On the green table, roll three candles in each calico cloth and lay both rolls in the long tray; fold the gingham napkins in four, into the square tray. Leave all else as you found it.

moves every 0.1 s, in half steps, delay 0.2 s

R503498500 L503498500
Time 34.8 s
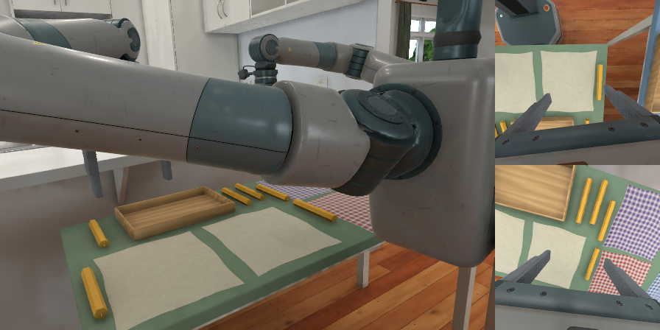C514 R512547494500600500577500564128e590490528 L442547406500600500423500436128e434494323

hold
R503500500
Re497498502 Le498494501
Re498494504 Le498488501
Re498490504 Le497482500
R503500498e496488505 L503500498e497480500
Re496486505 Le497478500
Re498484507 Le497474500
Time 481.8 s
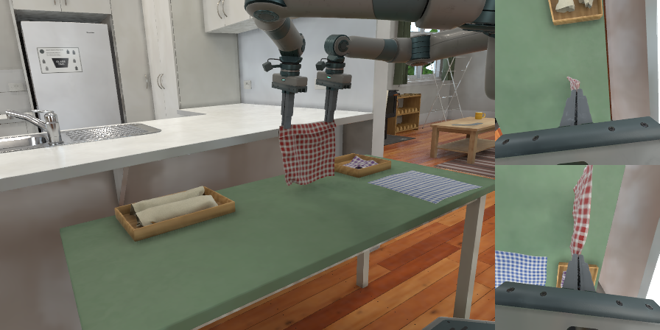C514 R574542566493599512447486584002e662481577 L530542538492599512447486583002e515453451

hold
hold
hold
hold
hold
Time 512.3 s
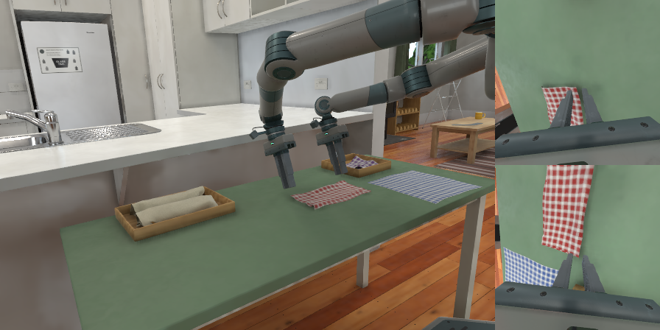C514 R586592560519593470450536579023e655509563 L532592527519593469451536579023e525485474

R511484462512524506500e547504533 L508482517512524506500
R514480452515530506500 L508478521515530506500
R514478445515534506503 L510478523516534508503
R514480442515538506500 L512480523516536508500
R511482442512540506500 L514482522515538506500
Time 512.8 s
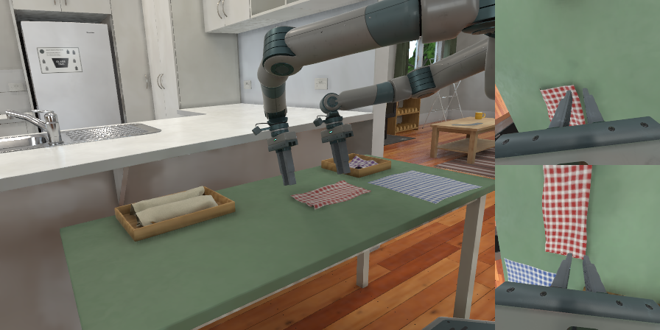C514 R587590553512596475462527588029e664510569 L532589530512596474462528588029e524481473

R510486443512540506500 L516486521515540506500
R507490445511540504500 L519490518514540505500e501484504
R505494446510538503500 L523494518511538502500
R501496447508540501503 L528496517510538500503
R499498446507540500500 L530498517510540500500
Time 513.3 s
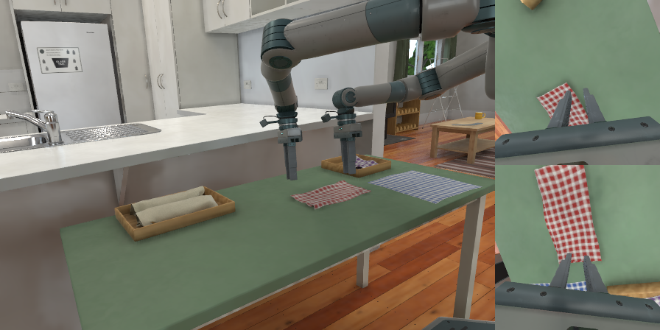C514 R589587542502599483487517598029e670513571 L535587534502598483487517598029e523477473

R497500445509542498500 L532498516510542500500
R494500445509542498500e480514480 L535498516510544500500
R492500446509544498500 L536500515509544498500
R491500447509544498500 L538500514509544498500
R490502453507544500500 L537502512509544498500
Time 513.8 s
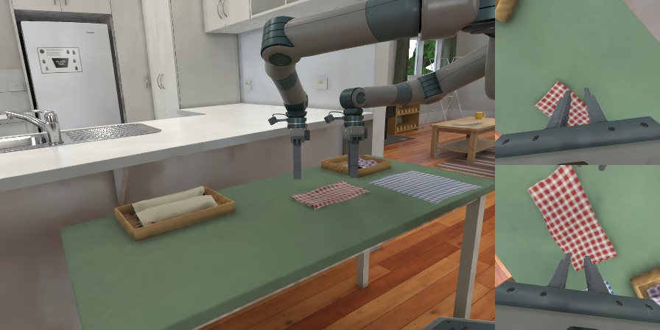C514 R588587531499599490516511598032e667517568 L541587538498599490516511598032e524477474

R488502457506544498500 L537502510508544497500e506500511
R486502461504542499500 L536502508506542498500
R484504465503542498500 L535504506503542498500
R482506469503544498500 L536506505503544498500
R481510472505546496500 L537510502503546498500
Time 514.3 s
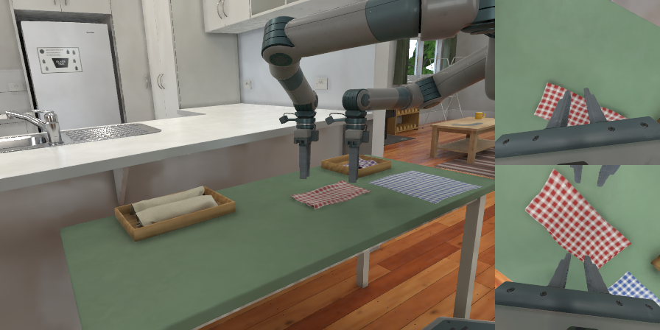C514 R585588522498600495546506589032e662521562 L548588540497600496546505589032e524477475

R480512470505546496500 L537512500505546496500
R480514473503546498500 L539514499504546495500
R481514474503544498500 L536514498503544498500
R485514476503540498500e479512468 L533512498503538498500
R488510481504532499500 L528510497502532499500
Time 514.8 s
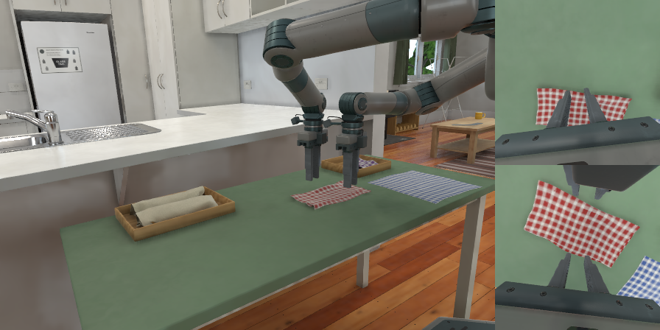C514 R580590516499600498572502569032e657525554 L555590541499600499572502569032e525479476

R492508486503524500500 L522508496502524499500
R496504491 L516506498502516499500
R499502496500508500500 L509502498
hold
R502498499
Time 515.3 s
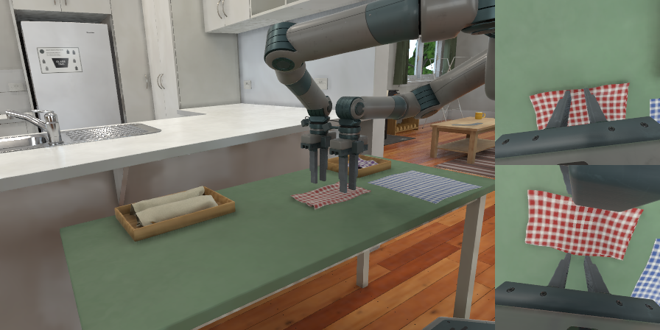C514 R578593513500600500584500555032e654526550 L559593540499600500584500555032e526480477

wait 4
R501498502
hold
hold
hold
R502506496500498500500 L504506495
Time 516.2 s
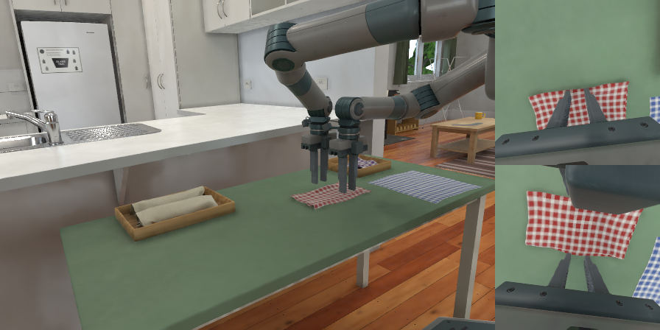C514 R577593513500600500585500553032e654526550 L560593540500600500584500554032e526480477

R500516493500496500500 L506514491500500500503e505508506
R499526488500494500500 L508524487
R499528488500494500500 L509526488
R501524492501494502500 L507524492
R502518496501494502500 L504520495498500501500
R503514498 L502514496
